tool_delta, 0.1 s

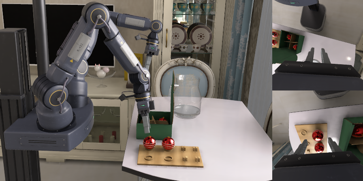R 53 561 1308, 16 97 -19, 8 18 98, 72. L 60 401 1760, -22 95 -21, -12 18 98, 24. Base. Camera 1413, 0 29 96, 100 -1 0

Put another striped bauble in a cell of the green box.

R500501501500500500500 L500500500
